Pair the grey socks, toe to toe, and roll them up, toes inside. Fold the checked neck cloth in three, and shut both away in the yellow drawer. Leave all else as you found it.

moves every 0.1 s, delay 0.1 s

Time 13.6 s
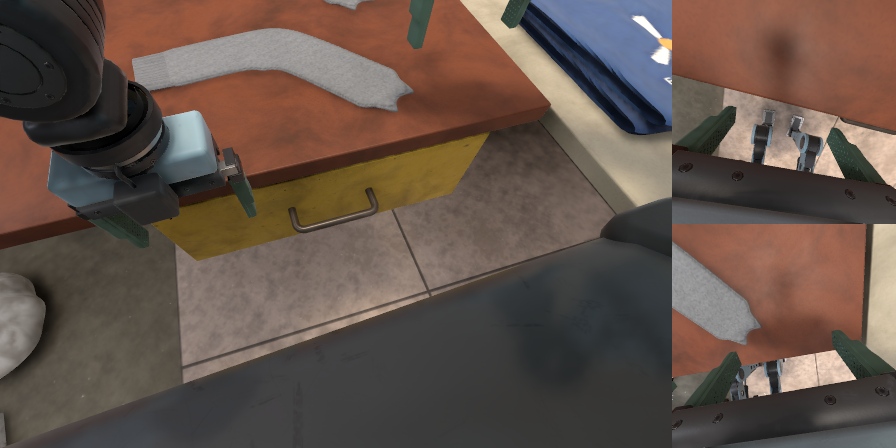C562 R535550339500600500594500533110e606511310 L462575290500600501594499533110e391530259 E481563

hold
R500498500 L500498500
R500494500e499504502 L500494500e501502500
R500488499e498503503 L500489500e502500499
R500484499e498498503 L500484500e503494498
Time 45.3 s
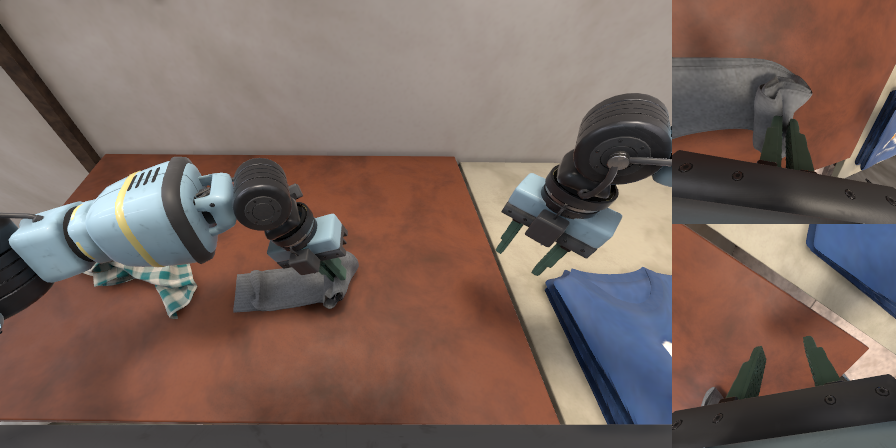C549 R572598317500600500571500430046e632529270 L503612318550586499586450495007e405569293 E500550

L479502501498496479500
L476506500499499482500
L477510499500500487500
L479514499500500491500
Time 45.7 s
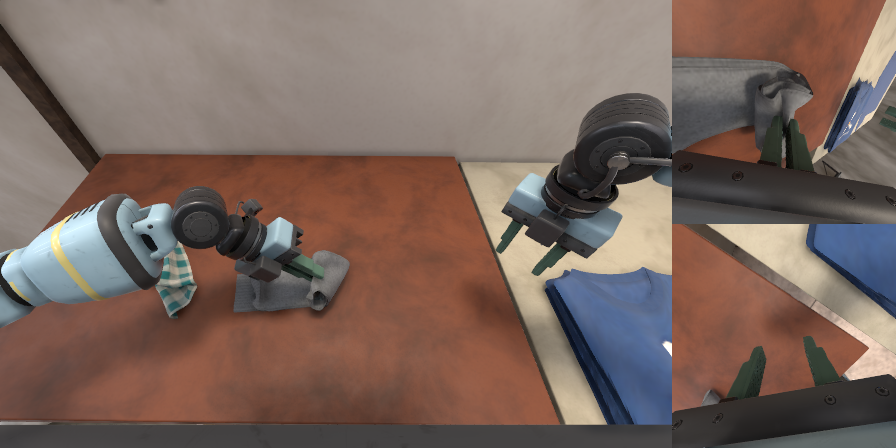C549 R572598317500600500571500430046e632529270 L493614319573568500568427501006e388576278 E500550

L481517499
L483517500500501499520
L489511500
L495504500
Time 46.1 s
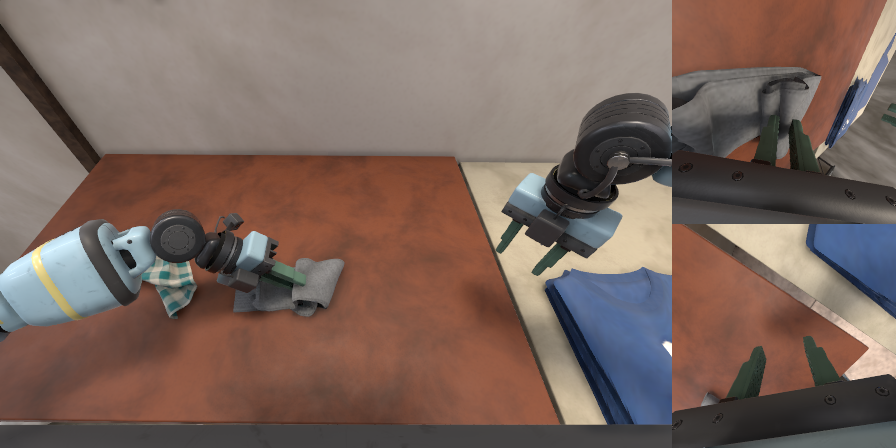C549 R572598317500600500571500430046e632529270 L485620319577564500564423500021e382580270 E500550

L498499500
L497497500500500501500e497494502
L489489500500500507500
L482479500500500513500
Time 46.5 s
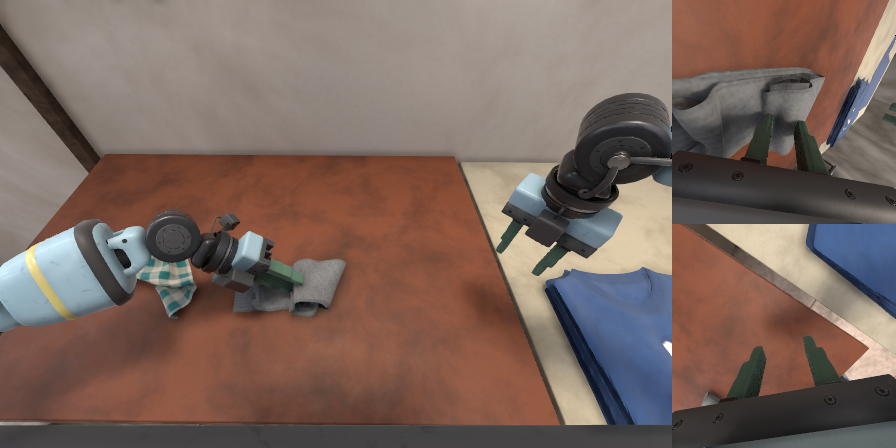C549 R572598317501600500571499430046e632529270 L483620318575566500566425500026e381578270 E500550

L486470501500500520500
L495468501499500527529
L508474501500500530500
L518484501500500531500
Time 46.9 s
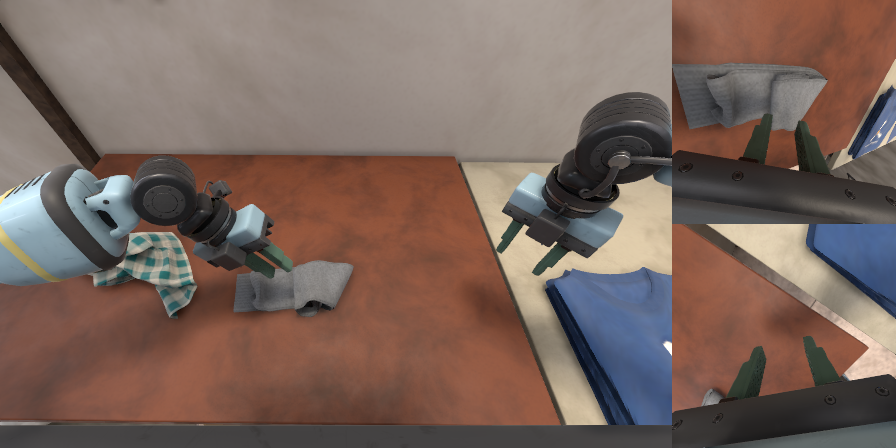C549 R572598317501600500571499430046e632529270 L479607319550587500587450500036e382567278 E500550

L525492501500500531500e562473547
L529497500500500531500
L531498500500500531500
L529498499500501528500
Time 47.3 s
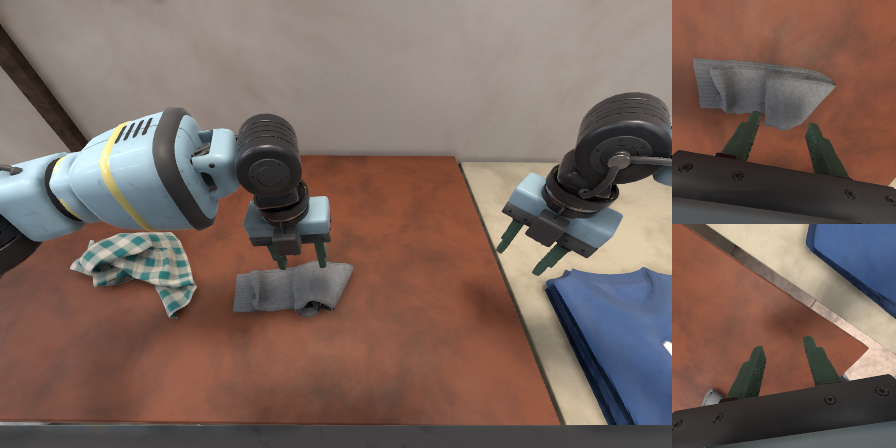C549 R572598317501600500571499430046e632529270 L490604318504600500600496501055e408555297 E500550

L518498499500501517500
L506499499501500506500
hold
hold
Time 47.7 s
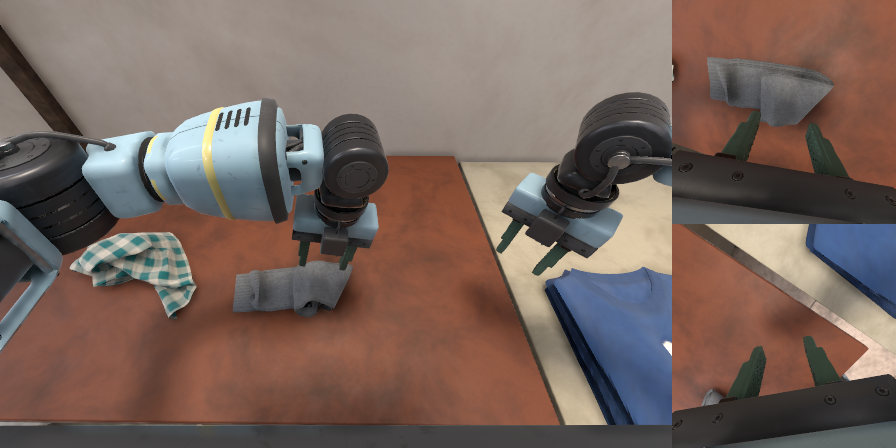C549 R572598317501600500571499430046e632529270 L496604318482598500598518501055e429551304 E500550

hold
hold
L511514500499508500500
L521528499499514500500
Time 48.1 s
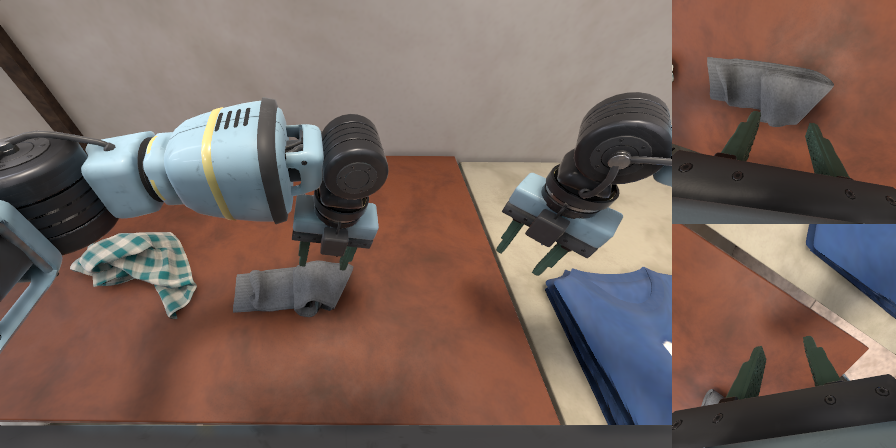C549 R572598317501600500571499430046e632529270 L497604319483598501598517499055e429551304 E500550

L519530498500512500500
L511526499500507499500
L504524500500503499500e505509498
L501522500
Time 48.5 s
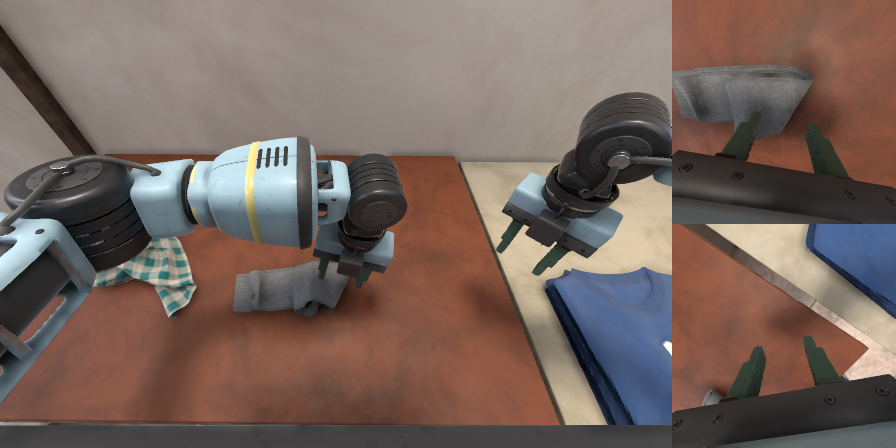C549 R571598317500600500571499430046e632529270 L503617318483599502597517484055e436557303 E500550

L500521499
L500520499500500500487
L498512501
L495504501500500500480
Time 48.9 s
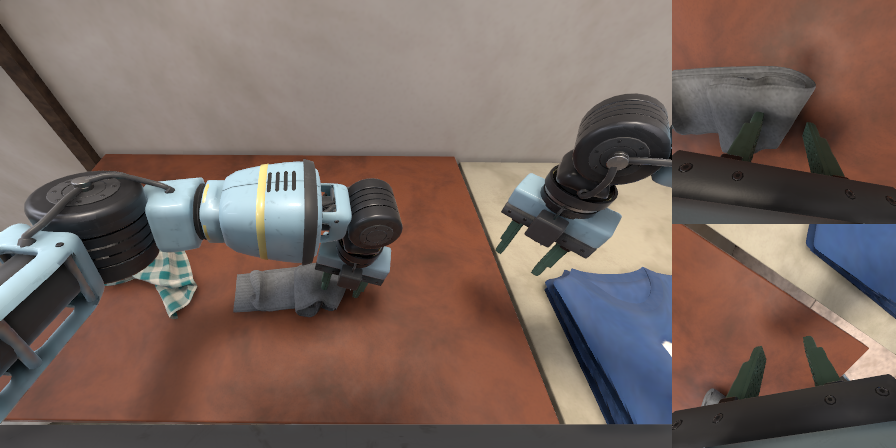C549 R572598317501600500571499430046e632529270 L504626318483599503597517483043e437561302 E500550

L494500501
L495500501500500500490
L495500501500500500490
L494499501500500500490
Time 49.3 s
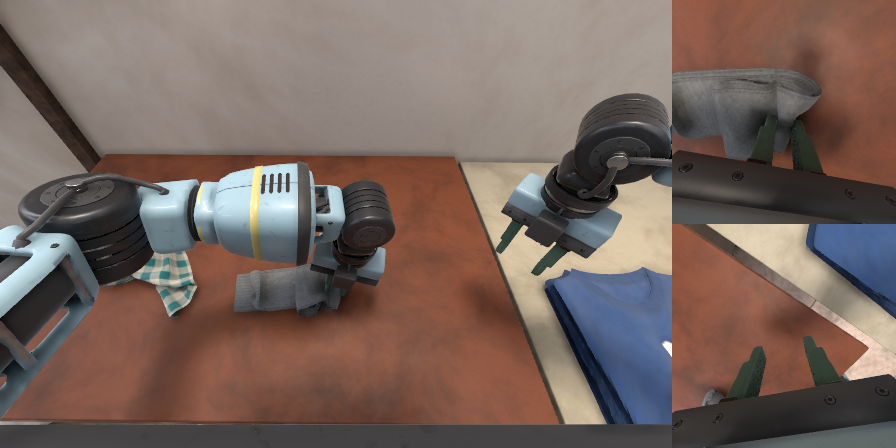C549 R572598317501600500571499430046e632529270 L501627319483599503597517483019e435562302 E500550

L494499501500500500491
L495500501500500500495
L496499501500500500495
L496496501500499498500
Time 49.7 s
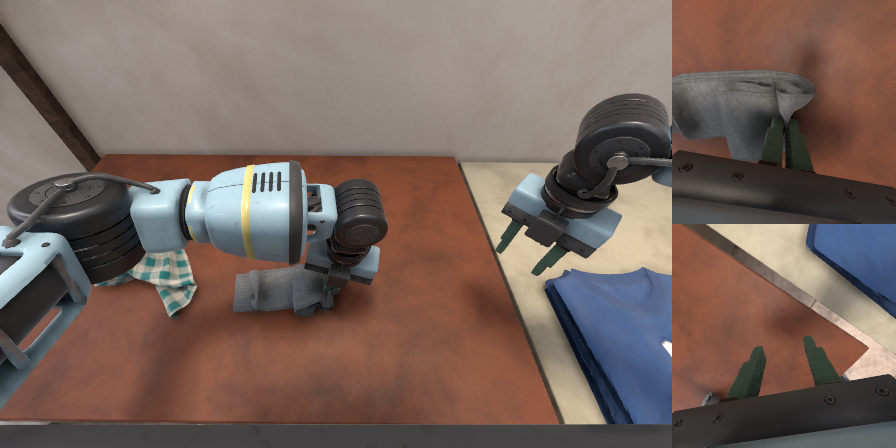C549 R572598317500600500571499430046e632529270 L499626319483599503597517483005e433562302 E500550

L494489501500495489500
L490482502500489478500
L488478502500487473500e439503486
L488478502500487472500e441505481
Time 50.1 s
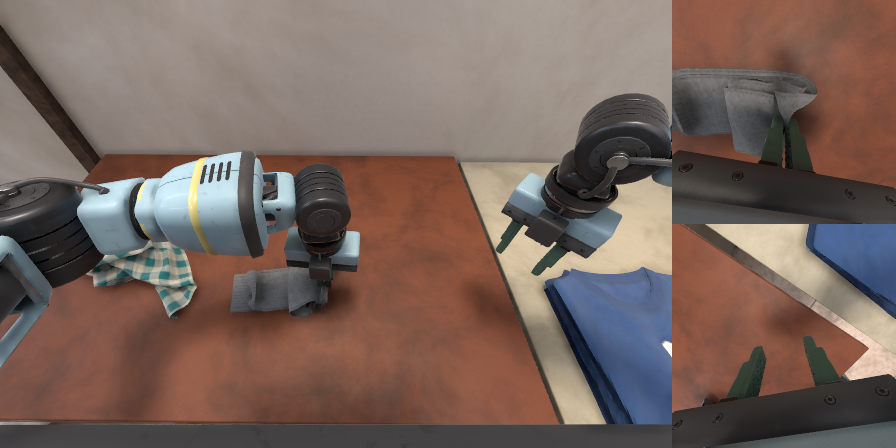C549 R572598317500600500571500430046e632529270 L496620320505600502600495494005e421562300 E500550

L489478502500487473500e444508475
L487480502500488474500
L484485501501491475500
L481491499502494476500
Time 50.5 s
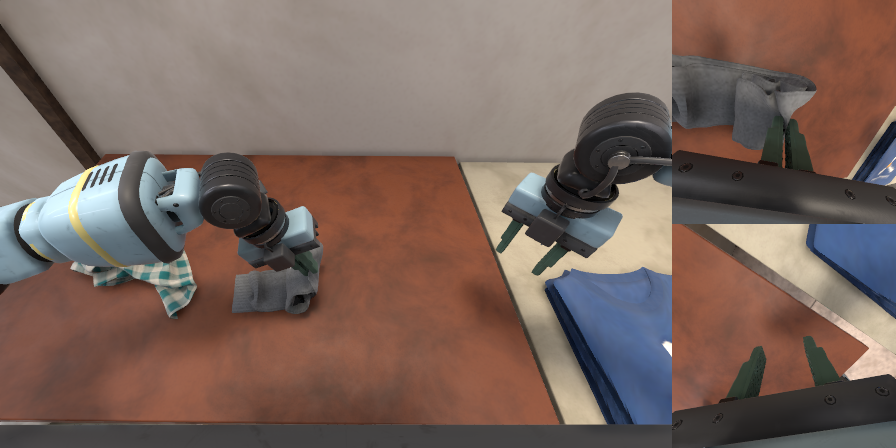C549 R571598317500600500571500430046e632529270 L490611320544590507589456511005e396565290 E500550

L479497497502497478500
L477503496502499481490
L478507496502500485500
L479510495502500488500
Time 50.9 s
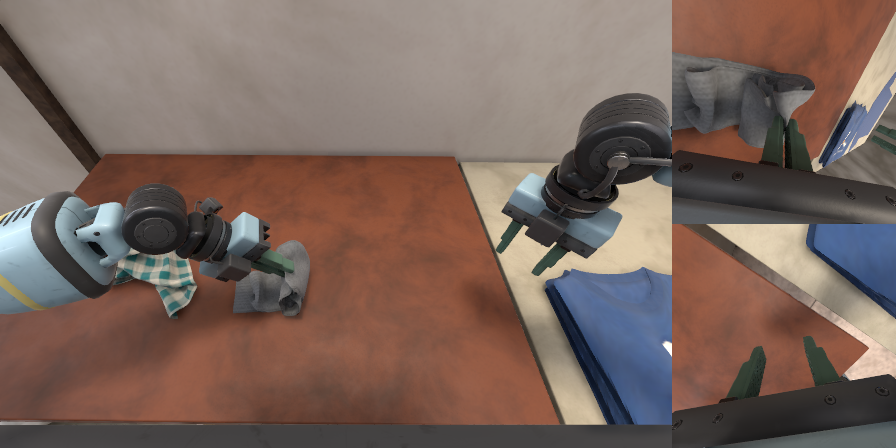C549 R572598317500600500571500430046e632529270 L480610319569571512570430513005e378570272 E500550

L480513496502500493500
L481516496501500497500
L482518497
L483518497500500500521
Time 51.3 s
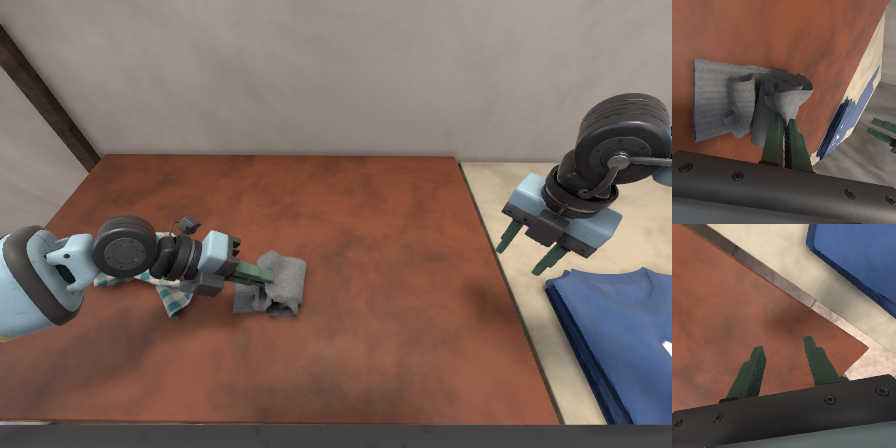C549 R572598317500600500571500430046e632529270 L472616317575564514563423511005e371571261 E500550

L489510498
L496502499
L499499499
L497498499499501501500
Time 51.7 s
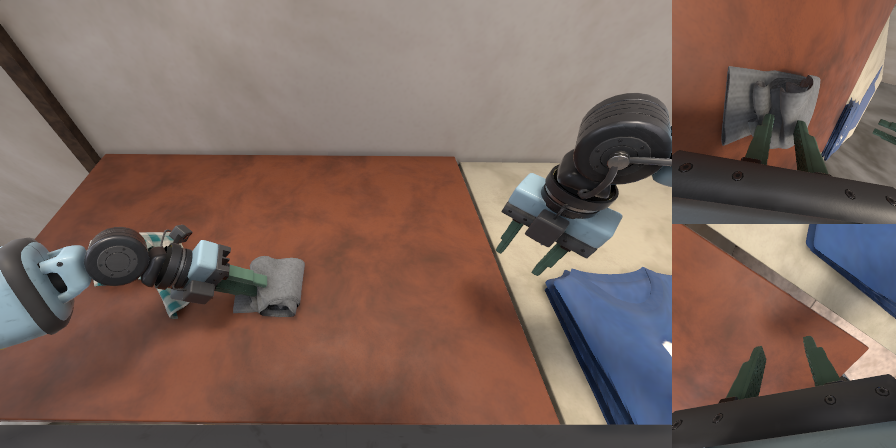C549 R572598317500600500571499430046e632529270 L468619317575564514563423511026e369572257 E500550

L488489498498500506500
L482478498498500513500e493477504
L487468498496500520500
L496464500495500526529
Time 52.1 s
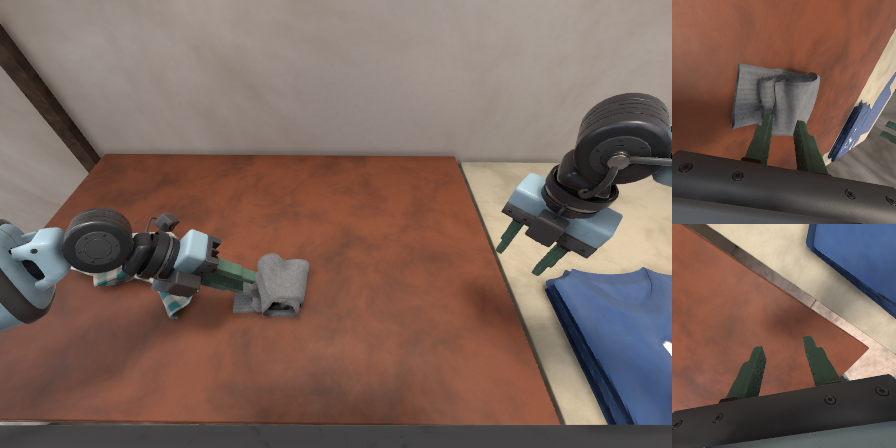C549 R572598317501600500571499430046e632529270 L462613316566574512573433513026e368566258 E500550

L508472503495500529500
L519483505495500531500
L528492506495500531500e561484564
L534496506495500530500
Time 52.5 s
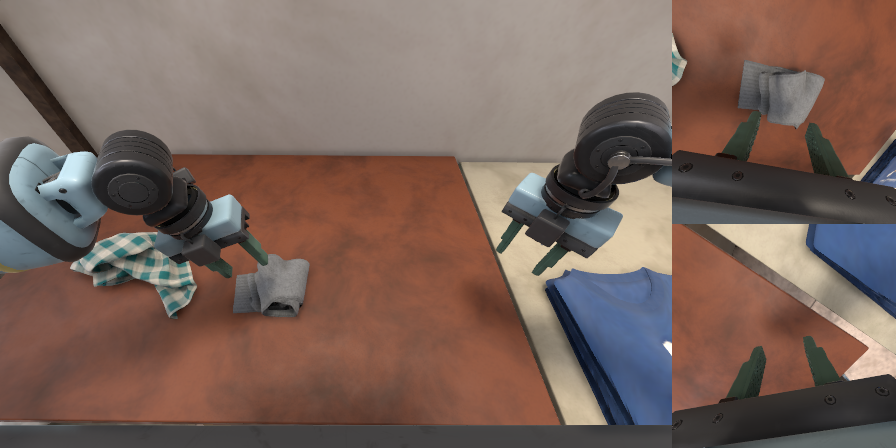C549 R572598317501600500571499430046e632529270 L467602316527596505595472517055e379559277 E500550

L535498506494500530500
L533498505494501528500e578481538
L520498503497501518500e549483520
L506499500e517492506
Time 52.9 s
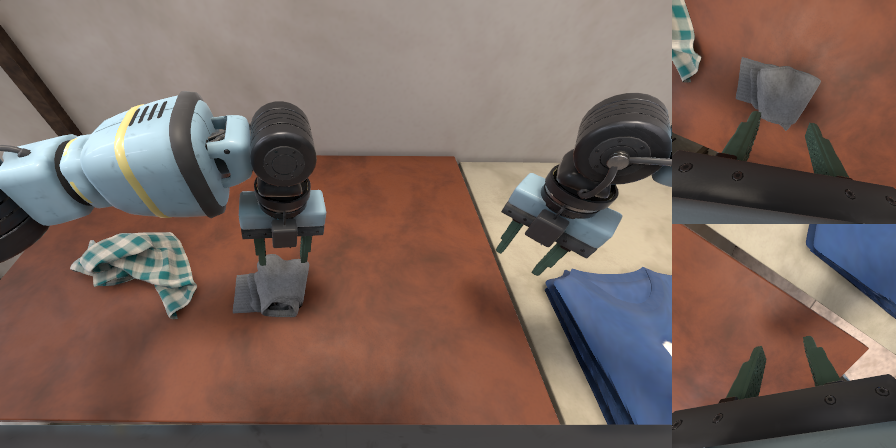C549 R571598317501600500571499430046e631529270 L481602319485599497597515517055e411551299 E500550

hold
hold
L506518499500509499507
L511534498500518500500
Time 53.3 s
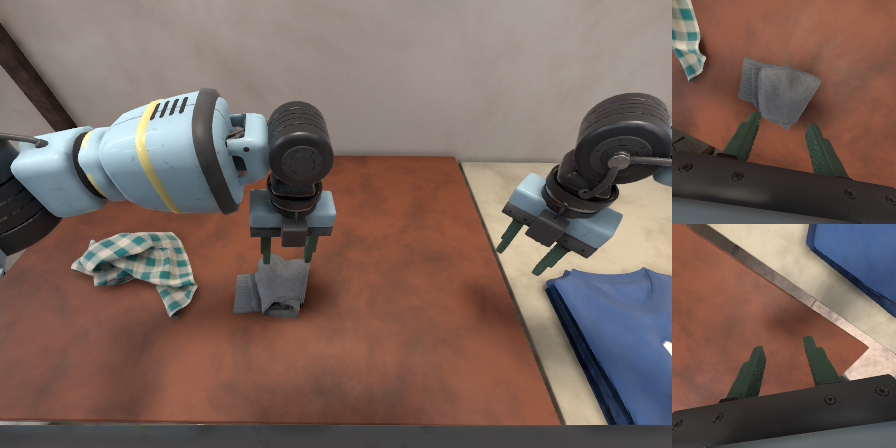C549 R572598317501600500571499430046e632529270 L482602319483599497597517516055e416549301 E500550

L509535498500515500500
L504528499500508500500
L501525499
L501523500
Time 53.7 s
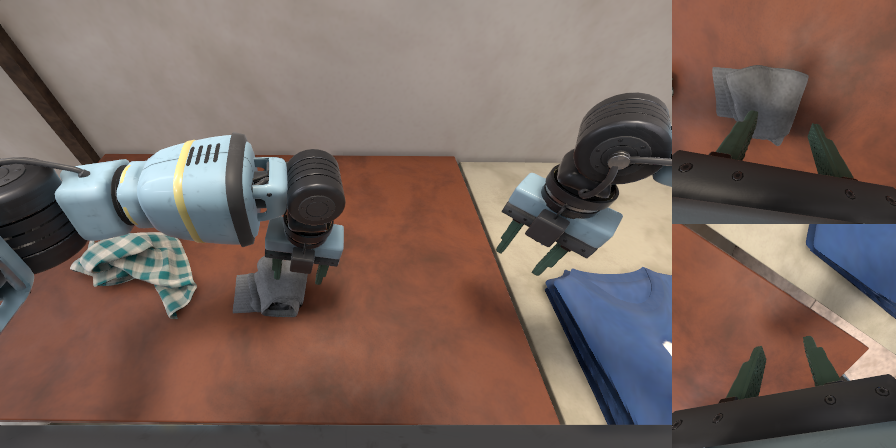C549 R572598317501600500571499430046e632529270 L485617318482598500598518497062e419556301 E500550

L500522500
L499520500500500499485e500507498
L497513500
L495504500501500500475
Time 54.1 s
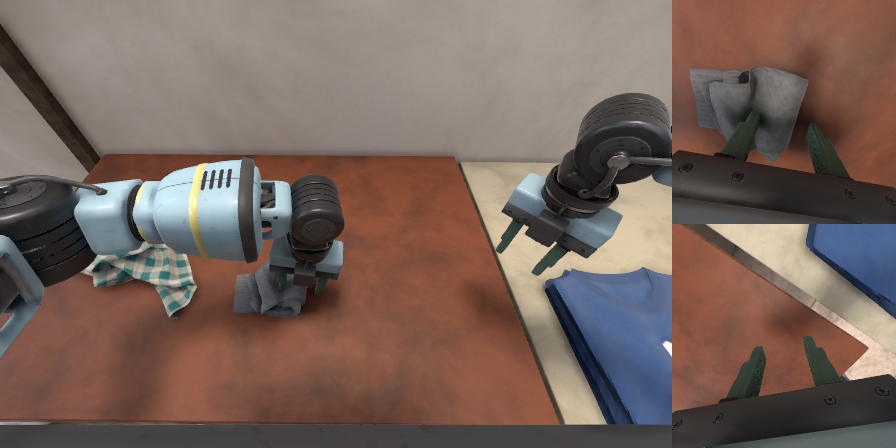C549 R572598317500600500571500430046e632529270 L485626319483598500598517497049e420561300 E500550

L494501500
L495500500500500500490
L494501500499500500490
L493502500500500500490
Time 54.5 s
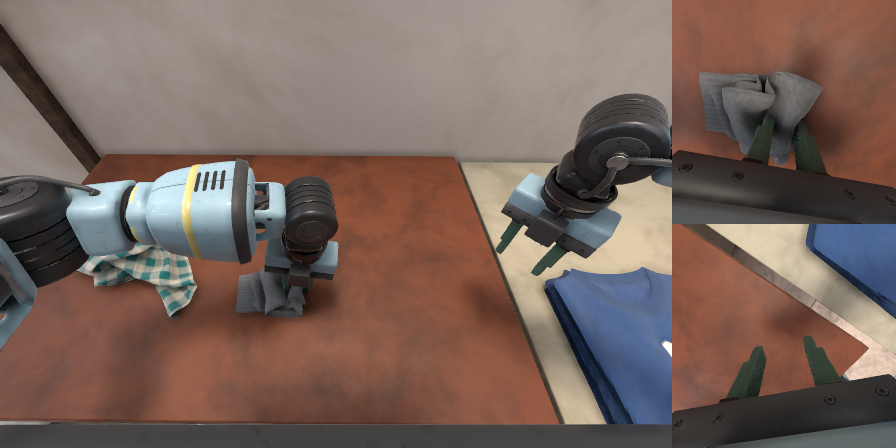C549 R572598317500600500571500430046e632529270 L482626319482598501598518497023e418561300 E500550

L493502500500500500490
L493501500500500500492
L494500500500500500492
L495498500500499498494
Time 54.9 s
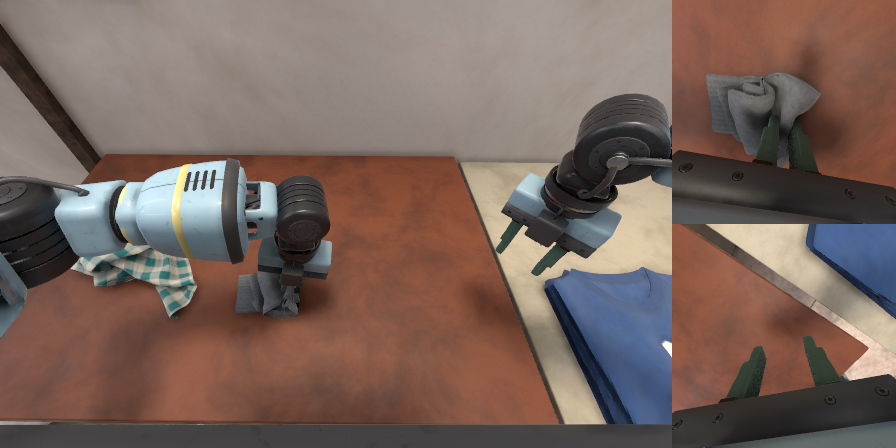C549 R572598317500600500571499430046e632529270 L480625319483598501598517497012e415561299 E500550

L495492500500497488494
L494484500501495478495
L493479500501493473500
L494478500501493472500
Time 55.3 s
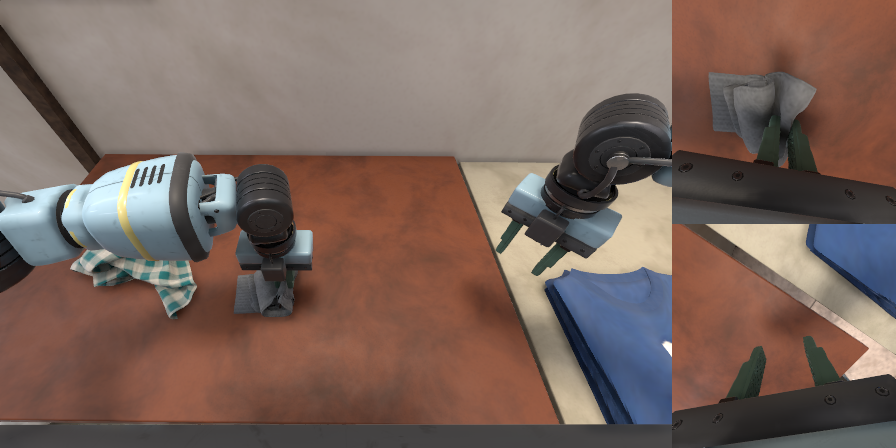C549 R572598317500600500571500430046e632529270 L478620319505600502600495502011e404561295 E500550

L493480500502494473500e452503468
L492482499502494473500e456503465
L489486498501496475500
L485490498502497477500
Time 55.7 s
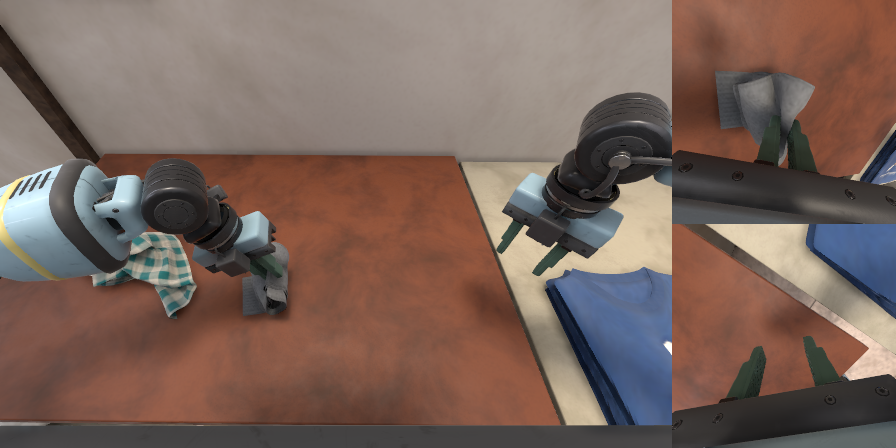C549 R572598317500600500571499430046e632529270 L475611318545589506589455510010e383562281 E500550

L481497498502498478500
L479502497502500481500
L479506497502500485500
L479508497501500488500
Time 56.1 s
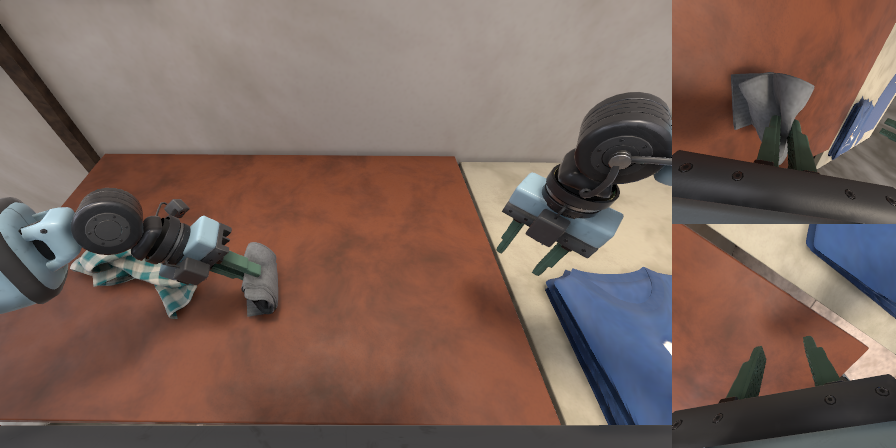C549 R572598317500600500571500430046e632529270 L466610317569572510571430510010e370564263 E500550

L480511497501500492500
L482514497501500496500
L483516497
L484516497500500500516
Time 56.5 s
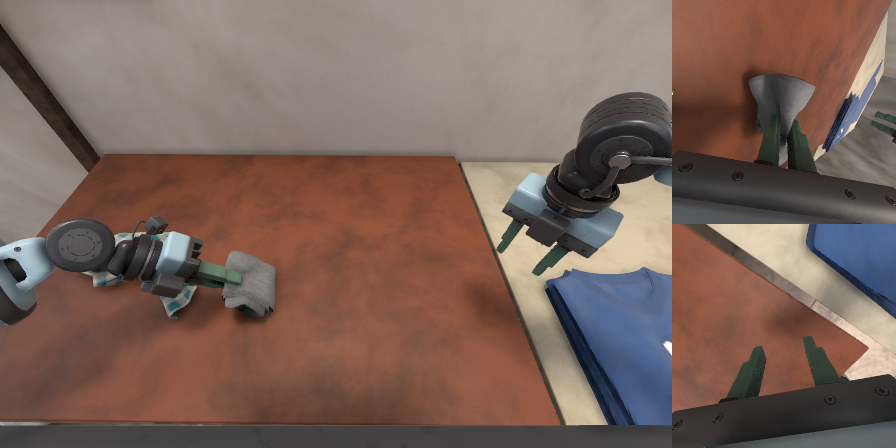C549 R572598317500600500571500430046e632529270 L457616316576564511564423509010e365565254 E500550

L490509498
L496502499
L498499500
L497498500
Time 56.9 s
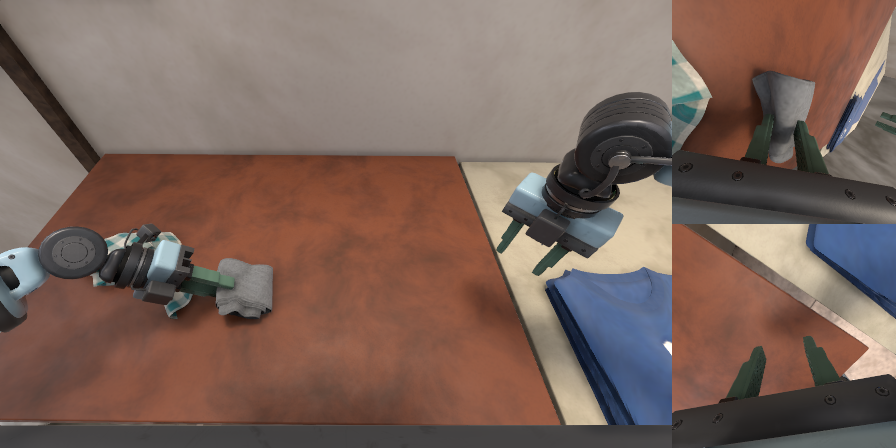C549 R572598317501600500571499430046e632529270 L454619315576564511564423509026e364566251 E500550

L489491499499500505500
L483482497498500511500
L486472498497501517500
L491468500497501522510
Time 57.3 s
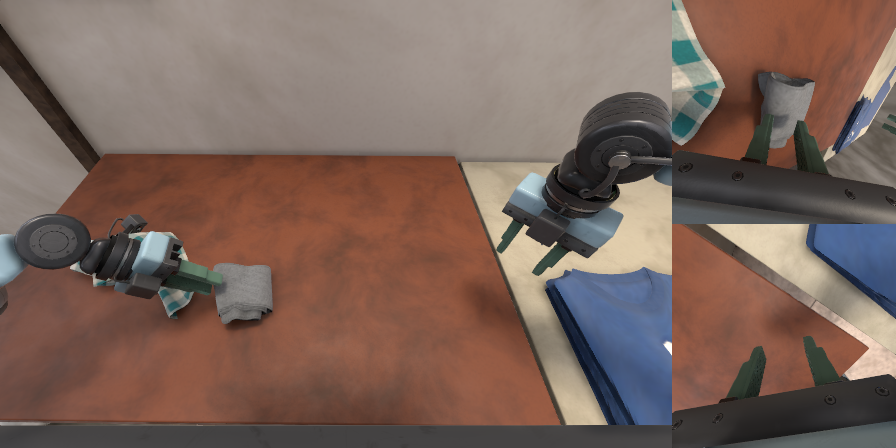C549 R572598317501600500571499430046e632529270 L448613314568573510572431511026e362562250 E500550

L497469502498501524500e509482527
L500473503499501526500e514485534
L503481504501502526500
L505488505503503526500
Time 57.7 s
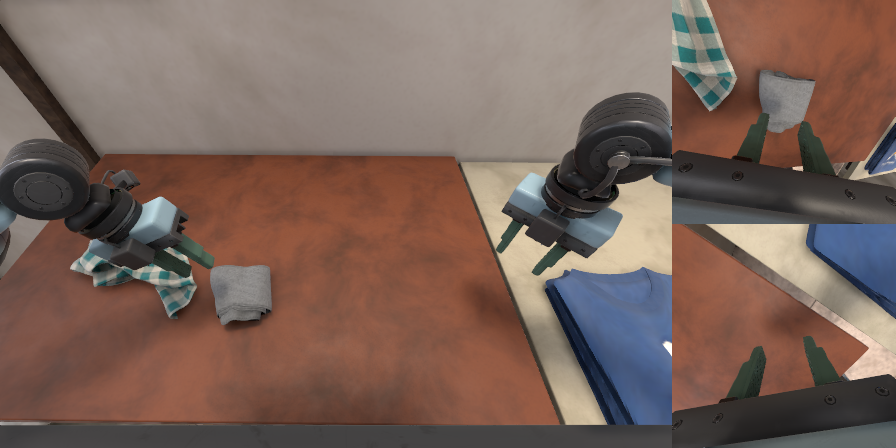C549 R572598317501600500571499430046e632529270 L447600315537593507592463510036e366555260 E500550

L505490506503504526500
L505491506503504524500
L503495504502503515500
L501498501
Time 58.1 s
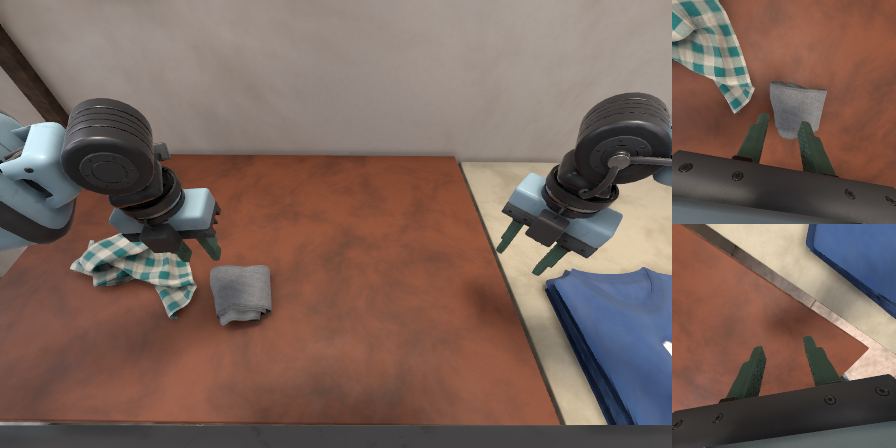C549 R572598317501600500571499430046e632529270 L449597317502599511600498504036e377551277 E500550

hold
hold
hold
hold
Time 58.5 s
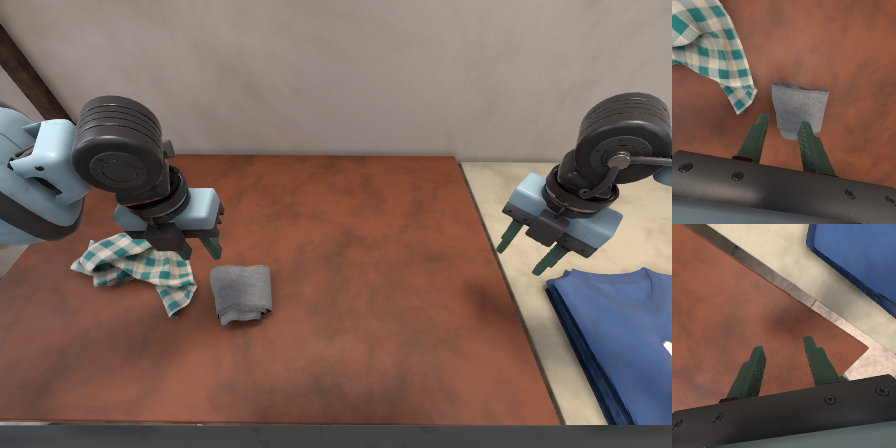C549 R572598317501600500571499430046e632529270 L449596318500599511600499504036e379551279 E500550

hold
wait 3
B500501500
B499504500
B499508500
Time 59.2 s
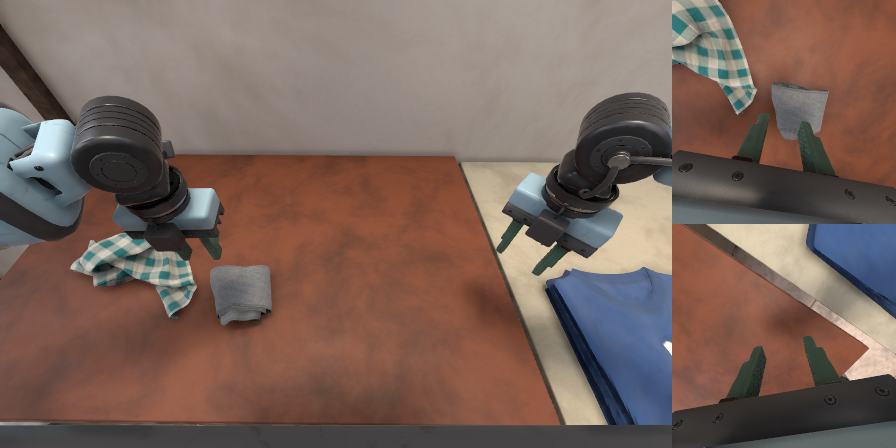C549 R571598317500600500571500430046e632529270 L449596317500599511600499504036e379551279 E500550

B498512500
B498515500
B497518500
B497521500
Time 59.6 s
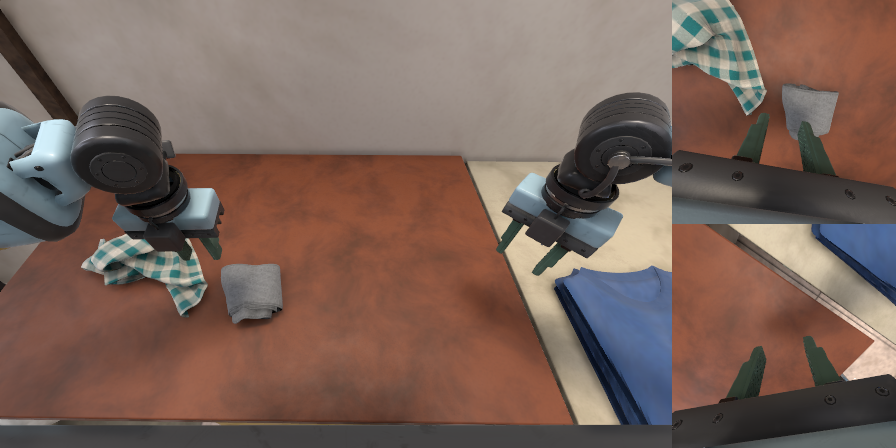C549 R572598317500600500571500430046e633529270 L449596317500599511600499504036e380551279 E500550

B497524500
B496527500
B496529500
B496531500
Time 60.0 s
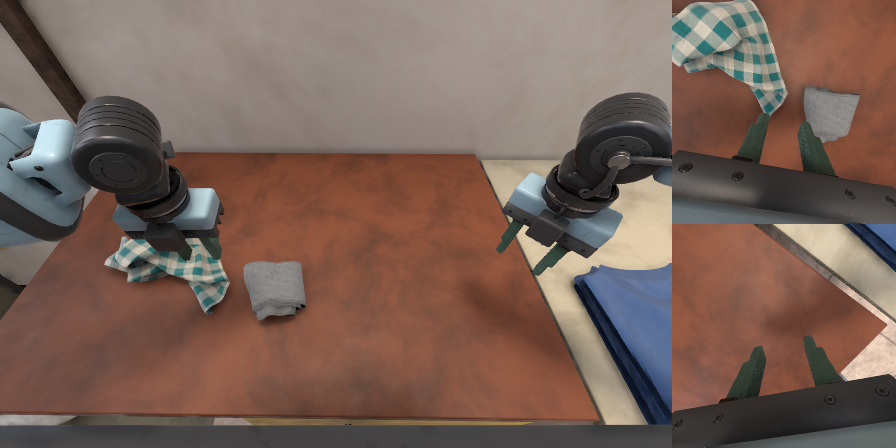C549 R572598317500600500571499430046e633529270 L449596317500599510600499504036e381551279 E500550

B495533500
B495535500
B495536500
B495537500
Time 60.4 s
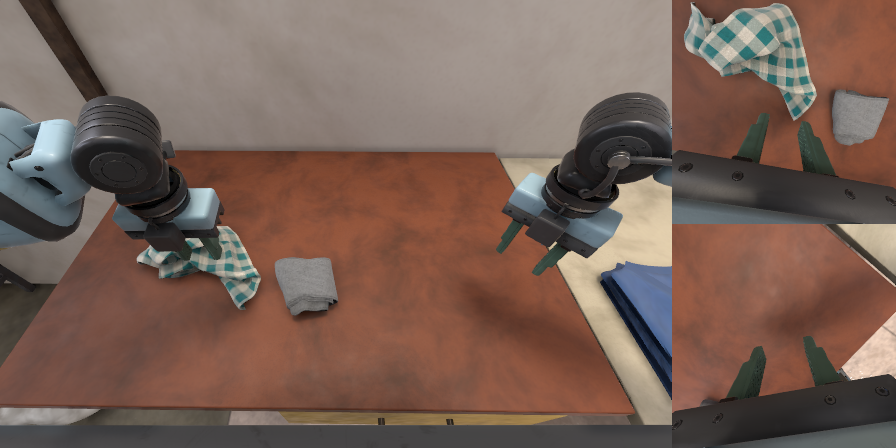C549 R572598317500600500571499430046e634529270 L449596318500599511600499504036e381551279 E500550

B495538500
B495538499
B494538499
B494538500
